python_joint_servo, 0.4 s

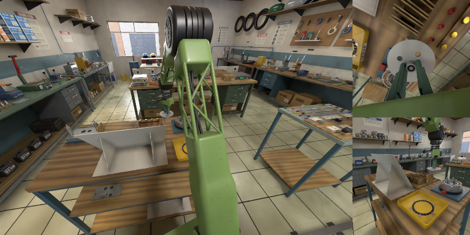R joints 5 28 102 1 50 -128, 806 -70 146, 0 1 -100, 85 53 1, 21. Torso joints 540. Base. Head -22 32. Camera 23 161 623, 78 -31 -54, -37 -93 0
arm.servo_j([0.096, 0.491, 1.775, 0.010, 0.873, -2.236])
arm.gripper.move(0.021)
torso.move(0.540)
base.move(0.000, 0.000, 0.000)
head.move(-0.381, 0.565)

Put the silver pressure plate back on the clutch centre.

arm.servo_j([0.231, 0.493, 1.781, 0.004, 0.866, -2.367])
arm.gripper.move(0.010)
